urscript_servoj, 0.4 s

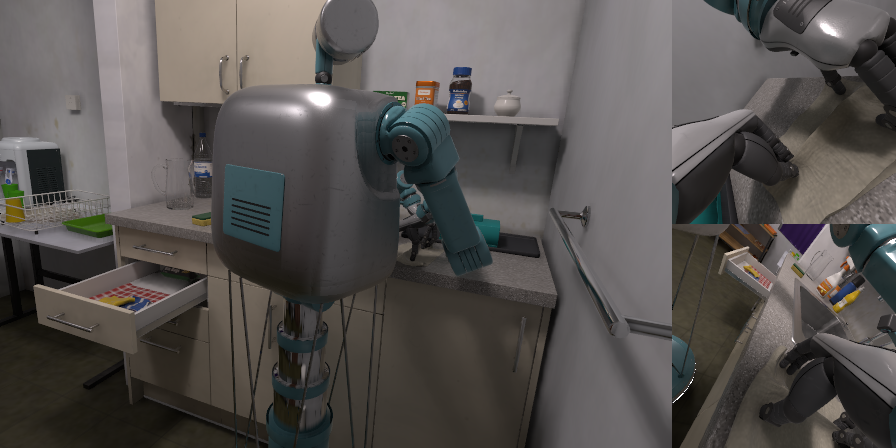R joints 32 15 -38 98 57 -84 -44, 401 -32 315, 0 0 -100, 1 100 0, 60, tips 15 9 125, 22 84 125, 4 84 125. L joints 64 1 -60 44 84 -66 -64, 531 -34 317, 0 -3 -100, 2 100 -3, 2, tips 13 -33 125, 18 -49 125, 5 -51 124. Torso joints 400. Base. Camera -669 -625 706, 76 61 -25, 64 -77 5
servoj([0.5586, 0.2695, -0.6545, 1.7128, 1.0010, -1.4744, -0.7732]) # right
rq_move(95) # right
set_thumb([0.015, 0.009, 0.125]) # right
set_index([0.022, 0.084, 0.125]) # right
set_middle([0.004, 0.084, 0.125]) # right
servoj([1.1116, 0.0212, -1.0531, 0.7704, 1.4590, -1.1456, -1.1147]) # left
rq_move(250) # left
set_thumb([0.013, -0.033, 0.125]) # left
set_index([0.018, -0.049, 0.125]) # left
set_middle([0.005, -0.051, 0.124]) # left
set_torso([0.400])
set_base([0.000, 0.000, 0.0000])

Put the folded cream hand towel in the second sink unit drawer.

servoj([0.5327, 0.2869, -0.6601, 1.7601, 1.0005, -1.4785, -0.7652]) # right
set_thumb([0.015, 0.010, 0.124]) # right
set_index([0.022, 0.085, 0.125]) # right
servoj([1.1114, 0.0216, -1.0532, 0.7713, 1.4588, -1.1456, -1.1143]) # left
rq_move(255) # left
set_thumb([0.017, -0.059, 0.116]) # left
set_index([0.019, -0.035, 0.119]) # left
set_middle([0.005, -0.047, 0.122]) # left
set_base([0.000, 0.000, 0.0001])
